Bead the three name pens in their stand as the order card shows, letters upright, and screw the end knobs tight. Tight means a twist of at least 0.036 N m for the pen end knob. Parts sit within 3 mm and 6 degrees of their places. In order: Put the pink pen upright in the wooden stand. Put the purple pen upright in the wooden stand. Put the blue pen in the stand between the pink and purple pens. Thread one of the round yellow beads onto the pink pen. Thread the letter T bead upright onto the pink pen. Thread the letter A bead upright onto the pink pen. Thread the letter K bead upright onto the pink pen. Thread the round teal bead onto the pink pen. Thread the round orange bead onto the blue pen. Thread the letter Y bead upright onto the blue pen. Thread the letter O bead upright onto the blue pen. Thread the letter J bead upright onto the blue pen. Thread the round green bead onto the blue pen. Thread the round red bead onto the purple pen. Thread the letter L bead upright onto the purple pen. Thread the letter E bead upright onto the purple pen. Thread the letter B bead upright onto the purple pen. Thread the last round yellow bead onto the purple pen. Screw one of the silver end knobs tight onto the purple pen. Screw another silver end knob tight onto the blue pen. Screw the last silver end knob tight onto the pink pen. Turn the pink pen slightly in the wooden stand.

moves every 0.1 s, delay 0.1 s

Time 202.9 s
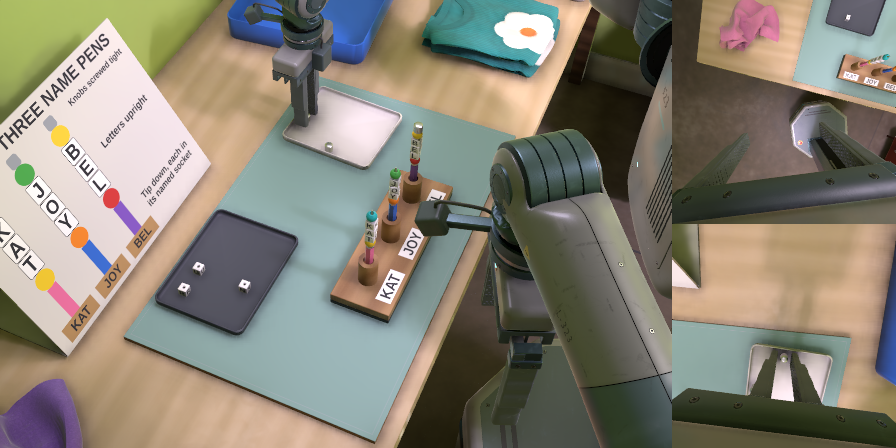C550 R482769540500600500545500589024e550689589 L538693371500600500503500600128e567646294

hold
R501499500499500500487
R501499500
hold
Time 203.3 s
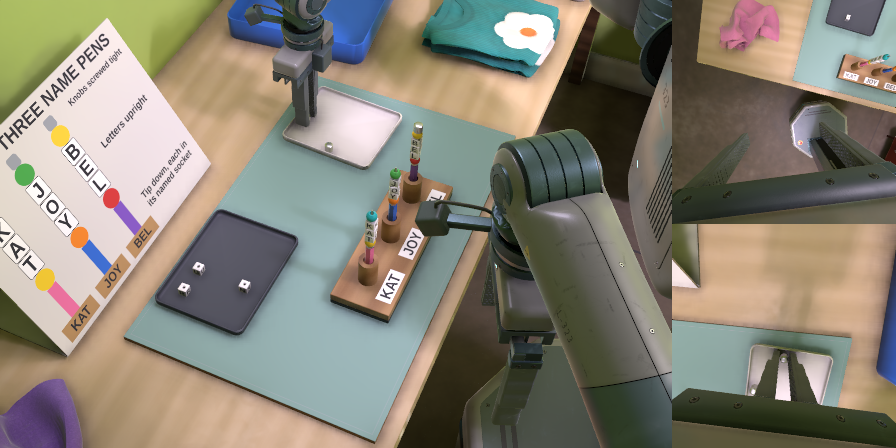C550 R482769540500600500545500589013e550689589 L538693371500600500503500600128e567646294

hold
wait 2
R502485497
R505470492500497500500
R511453478500484501500
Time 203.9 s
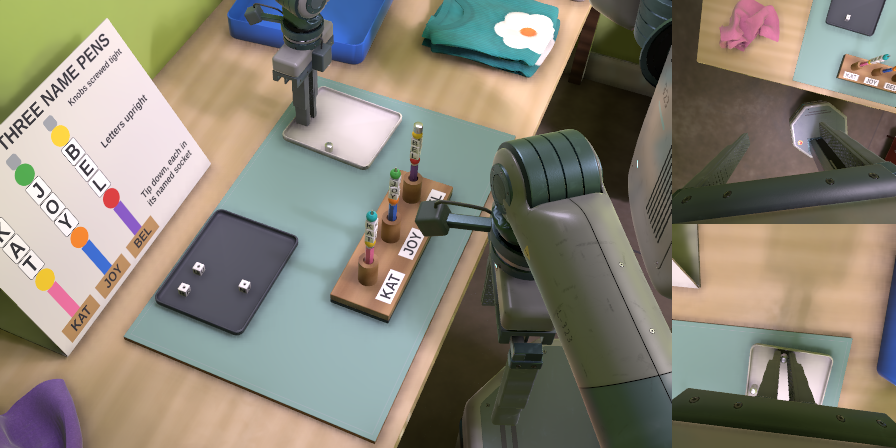C550 R482767539500600499545500589013e550688589 L538693371500600500503500600128e567646294

R518444464500469501500
R524442450501459500500
R528444442501456500500e481475485
R530449437501458499500e477475481
